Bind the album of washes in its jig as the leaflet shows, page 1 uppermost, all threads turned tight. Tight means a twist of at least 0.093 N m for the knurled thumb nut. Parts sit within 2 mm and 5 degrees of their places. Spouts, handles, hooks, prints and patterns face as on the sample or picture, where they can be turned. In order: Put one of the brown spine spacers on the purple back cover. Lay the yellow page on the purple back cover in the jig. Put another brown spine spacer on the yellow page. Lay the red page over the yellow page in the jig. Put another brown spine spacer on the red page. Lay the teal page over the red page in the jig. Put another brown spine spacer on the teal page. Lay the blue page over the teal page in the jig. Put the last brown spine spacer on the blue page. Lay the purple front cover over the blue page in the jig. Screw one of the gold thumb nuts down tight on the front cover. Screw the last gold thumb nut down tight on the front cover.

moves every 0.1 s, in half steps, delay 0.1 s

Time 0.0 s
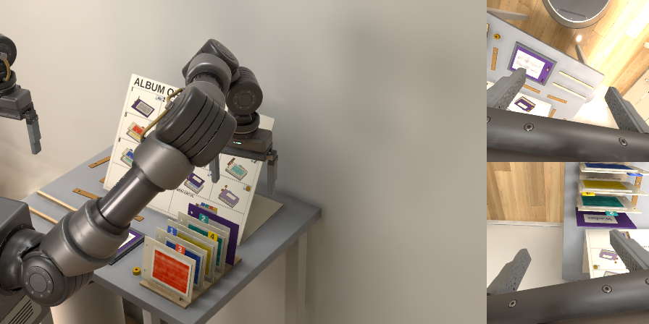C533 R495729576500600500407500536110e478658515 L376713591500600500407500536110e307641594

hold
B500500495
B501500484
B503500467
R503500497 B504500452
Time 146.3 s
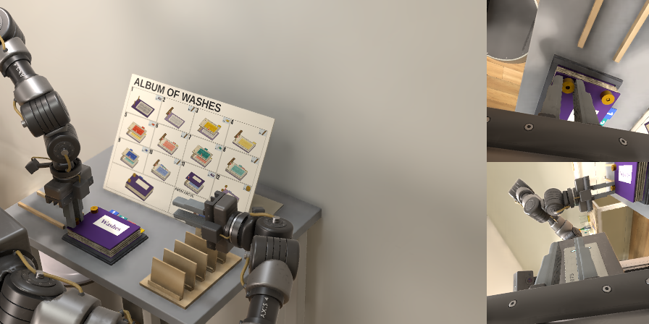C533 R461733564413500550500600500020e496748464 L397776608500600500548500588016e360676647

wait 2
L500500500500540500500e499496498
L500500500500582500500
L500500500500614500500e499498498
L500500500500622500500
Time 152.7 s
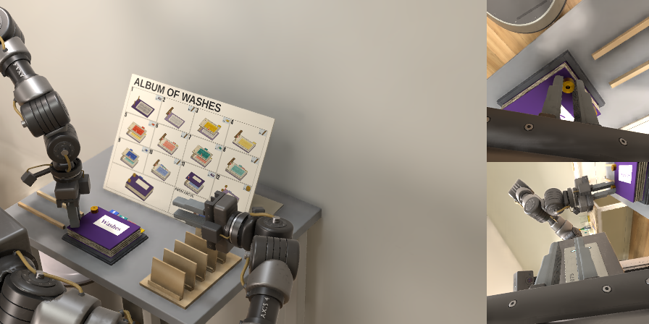C533 R461733564413500550500600500020e496748464 L397776608500600500494500600016e360675647

L500500500500614500500e500498500
L500500500500624500500
L500500500500630500500
L500500500500630500500e499498498
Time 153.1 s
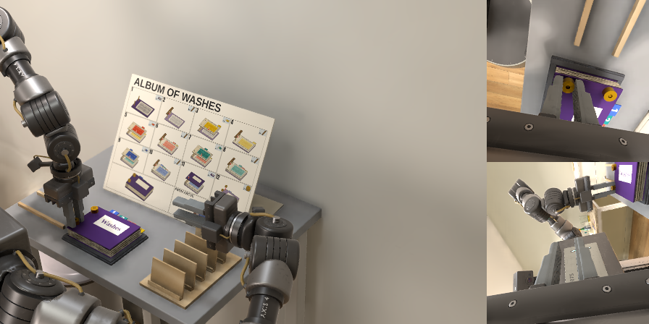C533 R461733564413500550500600500020e496748464 L397776608500600500566500575016e360675647

L500500500500630500500
L500500500500630500500
L500500500500628500500e502500499
L500500500500628500500
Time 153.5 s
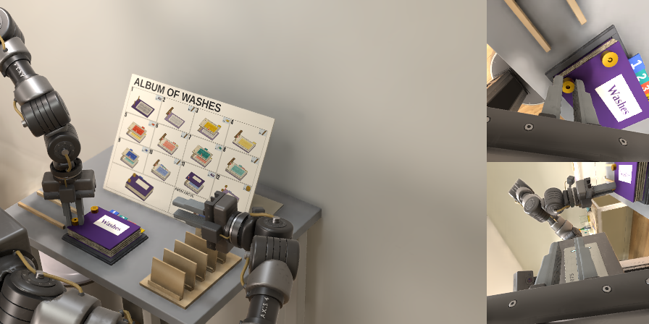C533 R461733564413500550500600500020e496748464 L397776608500600500600500496016e360676647

L500500500500630500500
L500500500500630500500e499498498
L500500500500628500500
L500500500500630500500
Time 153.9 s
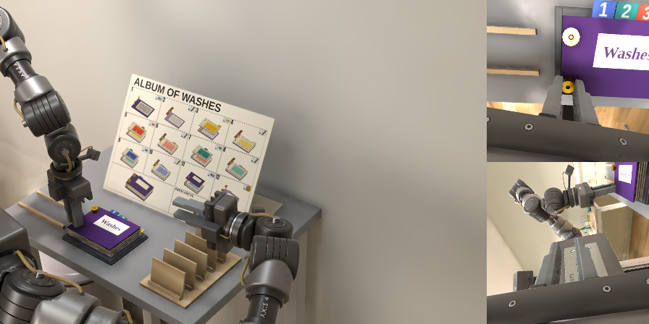C533 R461733564413500550500600500020e496748464 L397776608500600500560500420016e360676647

L500500500500630500500e500498500
L500500500499628498500
L500500500499630498500
L499500498499632498500e499498498
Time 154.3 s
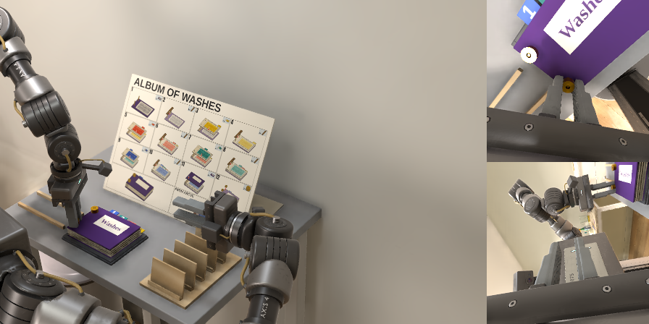C533 R461733564413500550500600500020e496748464 L397776608500600500476500403016e360675647

L500500500499630498500
L500500500499628498500
L500500500500628500500e499502503
L500500500500628500500
